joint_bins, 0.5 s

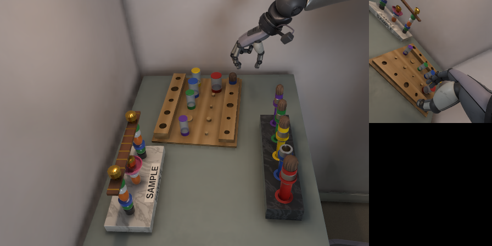R joints 139 81 43 112 -103 -58 36, 495 -309 162, 0 1 -100, 100 -3 0, 37, tips 13 14 105, 20 64 105, 6 65 105, -8 34 55. Torso joints 732. Base. Camera 475 486 687, 21 -70 -68, -98 -19 -10

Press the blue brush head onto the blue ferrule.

77 106 133 65 131 170 132 118 128 128 128 128 128 128 128 128 128 128 128 128 129 128 128 128
